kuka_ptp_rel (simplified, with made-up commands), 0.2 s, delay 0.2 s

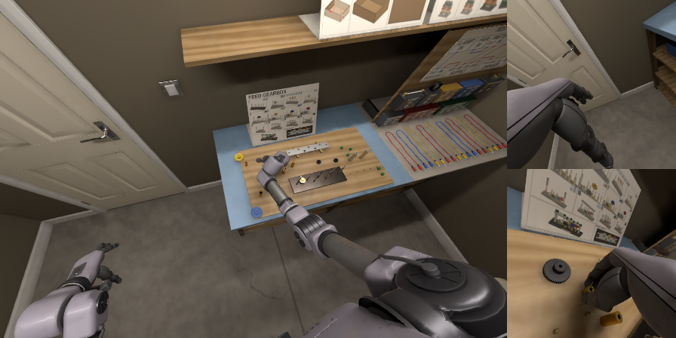R joints 21 2 54 -41 -58 76, 567 -385 36, 5 -8 -100, 51 -86 9, 10, tips 15 33 124, 21 58 126, 5 59 126, -11 53 122, -29 54 110. L joints -9 36 122 26 -72 19, 439 389 206, 0 0 -100, -100 0 0, 96, tips 15 12 123, 26 -105 124, 5 -106 125, -16 -106 122, -40 -102 103. Torso joints 797. Base. Head -29 62. Camera 216 -32 871, 41 -23 -88, -49 -87 0

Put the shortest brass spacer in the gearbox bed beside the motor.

R: PTP_REL {A1 -4.28, A2 1.46, A3 12.23, A4 4.87, A5 -4.02, A6 -8.51}
R: GRIP(0.0)
R: SET_index({index_x -0.5, index_y -1.1, index_z -1.2})
R: SET_middle({middle_x 0.0, middle_y -2.1, middle_z -1.2})
L: PTP_REL {A1 -0.11, A2 0.01, A3 0.06, A4 -0.02, A5 0.02, A6 0.05}
